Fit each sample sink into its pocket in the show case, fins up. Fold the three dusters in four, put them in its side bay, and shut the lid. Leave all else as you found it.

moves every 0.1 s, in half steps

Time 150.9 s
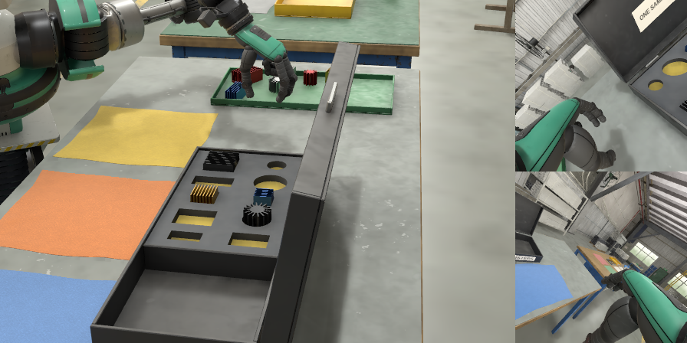C526 R338603540517591461535458416096t515488623i521606624m504606625r487607622l472604602e246600606 L504649636500600500406500533049t515485625i524422625m507422626r490460566l479461560e466625722

L533500591500506500500
L533500591500506500500
L534500592500504500500e444510550
L534500592500504500500e446516544
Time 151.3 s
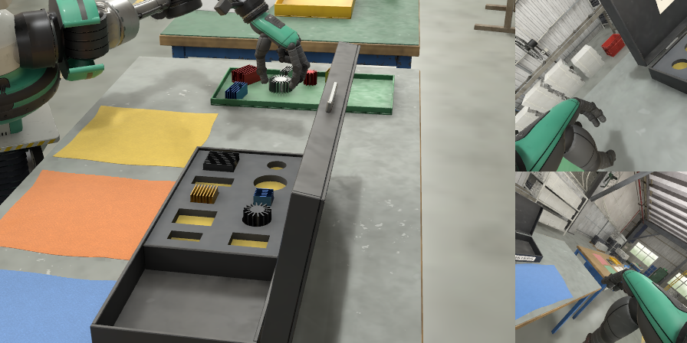C526 R338603540517591461535458416096t515488623i521606624m504606625r487607622l472604602e246600606 L512649655500600500407500537049t515485625i524422625m507422626r490460566l479461560e453626736

L532502591500506500500e449512536
L528506593501506502500e450514534
L525506592500506500500e453518527
L525508592500508500500e458518523
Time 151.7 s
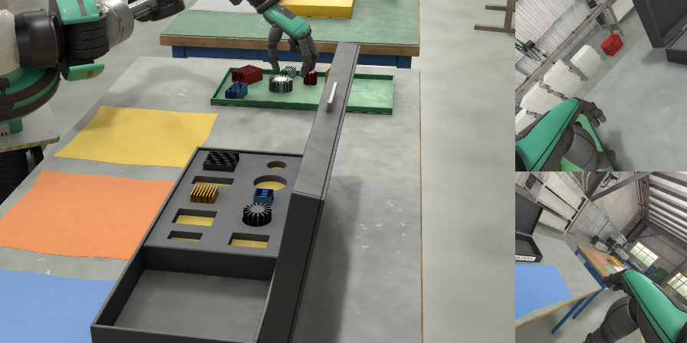C526 R338603540517591461535458416096t515488623i521606624m504606625r487607622l472604602e246600606 L518650675500600499409500541049t515485625i524422625m507422626r490460566l479461560e442629743

L525510592502508499500e462518519
L525510592502508499500e468516516
L524510593500506500500e474516511
L524508593500506500500e481514507
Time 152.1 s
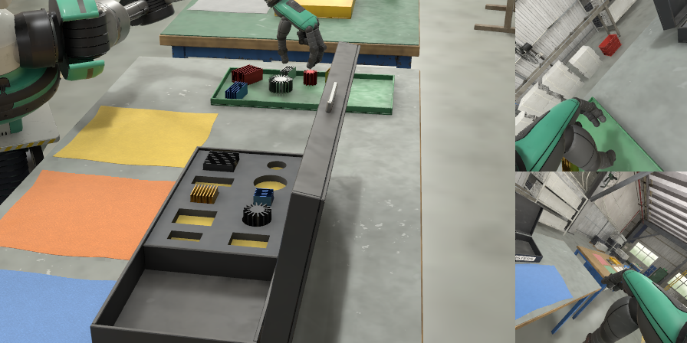C526 R338603540517591461535458416096t515488623i521606624m504606625r487607622l472604602e246600606 L524652695500600500411500546049t515485625i524422625m507422626r490460566l479461560e435633747

L524510593500508500500e487514504
L525508592500508500500e496510502
L525510595502506499500e500510500
L524510593502506499500
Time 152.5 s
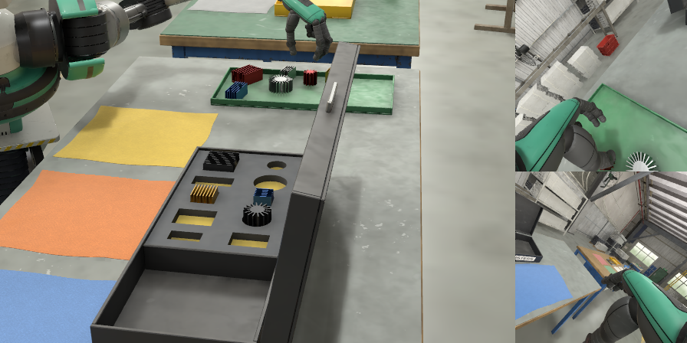C526 R338602540517591461535458416096t515488623i521606624m504606625r487607622l472604602e246600606 L529654716500600500414500551049t515485625i524422625m507422626r490460566l479461560e433636747

L520514582500506500500
L518520563500506500500
L511528539
L505532515
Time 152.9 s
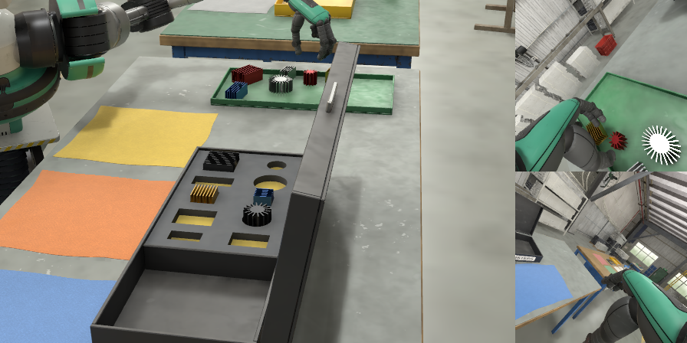C526 R338603540517591461535458416096t515488623i521606624m504606625r487607622l472604602e246600606 L532659727500600499416501554049t515485625i524422625m507422626r490460566l479461560e435637747

L502526504
hold
hold
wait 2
L500500500
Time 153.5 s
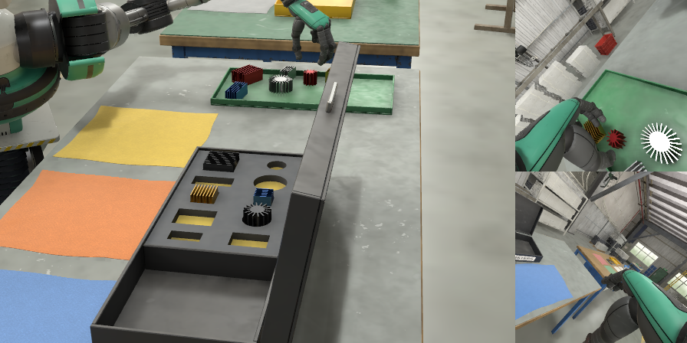C526 R338603540517591461535458416096t515488623i521606624m504606625r487607622l472604602e246600606 L532662727500600500415501553049t515485625i524422625m507422626r490460566l479461560e434639747

L500504500501502502500
L500508500
L500510500500502500500
L500512500
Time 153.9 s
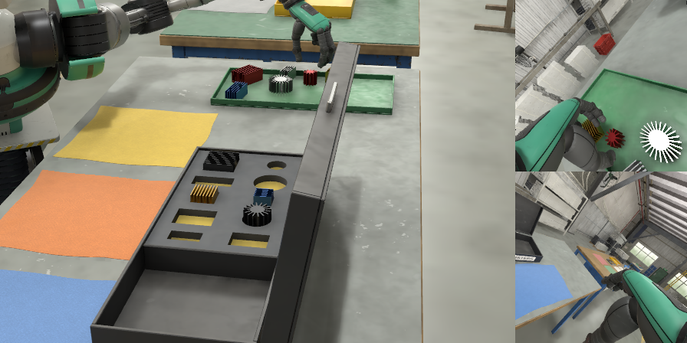C526 R338603540517591461535458416096t515488623i521606624m504606625r487607622l472604602e246600606 L533664727500600500416500555049t515485625i524422625m507422626r490460566l479461560e434639747

L499512498500502500500
L501512497
L502510499500502500500
L500510500
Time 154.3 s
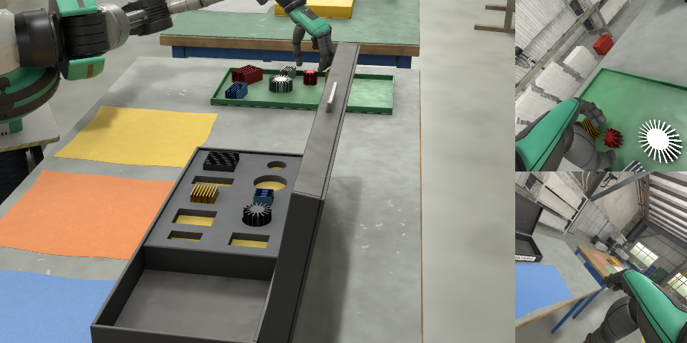C526 R338603540517591461535458416096t515488623i521606624m504606625r487607622l472604602e246600606 L533666727500600500417500556049t515485625i524422625m507422626r490460566l479461560e434640747

L500510500500502500500
L500512500
L500512500
L500510500
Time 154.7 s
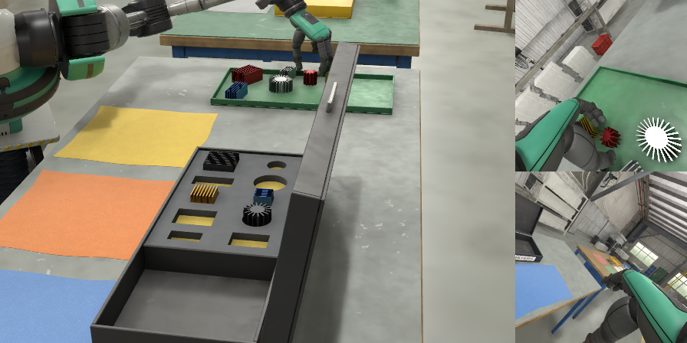C526 R338603540517591461535458416096t515488623i521606624m504606625r487607622l472604602e246600606 L533669727500600500417500556049t515485625i524422625m507422626r490460566l479461560e434641747

L500510500
L500510500
L500510500
L500510500
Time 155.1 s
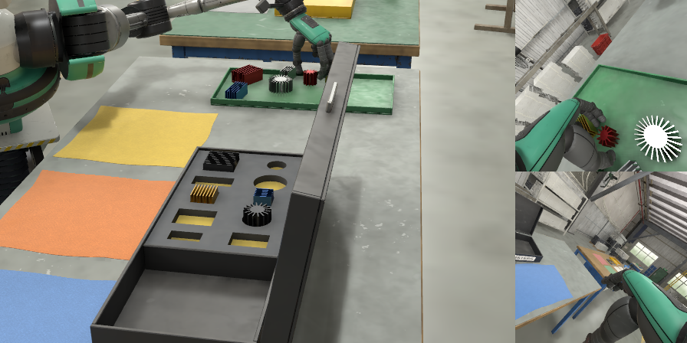C526 R338603540517591461535458416096t515488623i521606624m504606625r487607622l472604602e246600606 L533671727500600500417500556049t515485625i524422625m507422626r490460566l479461560e434642747

L500508500
L500504500
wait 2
Lt500497500i500503500m500503500
Lt500495500i500505500m500505500
